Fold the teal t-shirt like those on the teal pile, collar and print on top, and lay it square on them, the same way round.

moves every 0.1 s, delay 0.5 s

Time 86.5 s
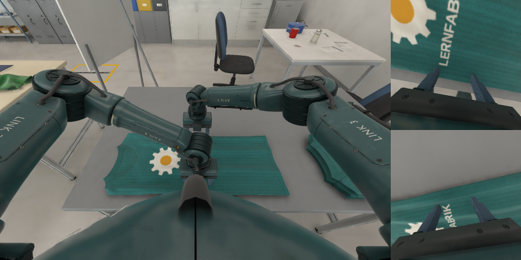C548 R499631354500600500600500498072e555549312 L500633302500600500600500499072e433546312 E500549

R500505500 L500504500
R500504500 L500504500
hold
hold
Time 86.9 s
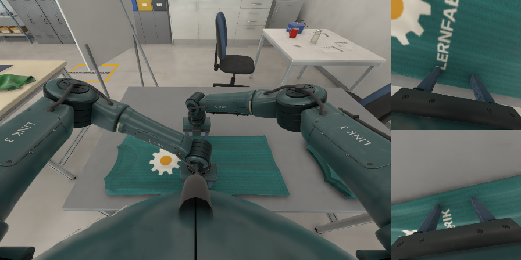C548 R499636354500600500600500498072e554552312 L501638302500600500600500499072e434549312 E500549

R501503500 L500503501e502500500
R501504500500500500490 L500504500500500500490e502500500
R500504500500500500490 L500504500500500500490e501501500
Le500501500
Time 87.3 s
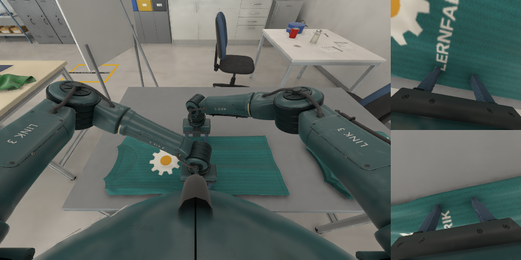C548 R499637354500600500600500498072e554553312 L501639302500600500600500499072e434550312 E500549

hold
R501504500500500499490 L499504500500500499490
R501504500500500499490 L499504500500500500490
R501504500499500500496 L499504500500500500494
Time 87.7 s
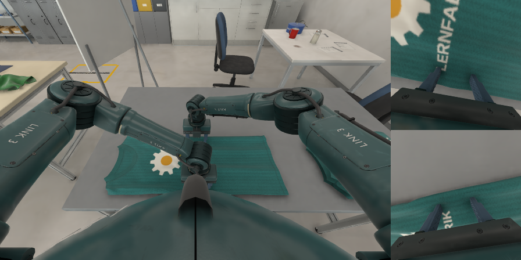C548 R499638355500600501600500498062e554553312 L501639302500600501600500499062e435549312 E500549

R501504500499500500504 L500504501499500500503
hold
R500504500500500499490 L499504500500500500490
R500504499500500500490 L499504500500500500490
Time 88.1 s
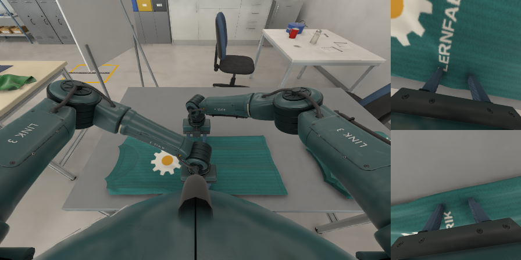C548 R499637355500600501600500498052e554553312 L501639302500600501600500499053e435549312 E500549

R501504499
hold
R501504500499500499490 L500504500500500500490
R501504500499500499490 L500504500500500500490
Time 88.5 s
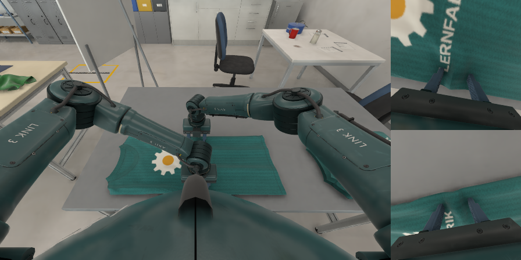C548 R499637355500600501600500498053e553553312 L501639302500600500600500499053e435549312 E500549

R501504499500500500503 L500504500500500500497
L499504500
R501504499500499500490 L499504500500500500490
R500504500499500499490 L499504500500500500490
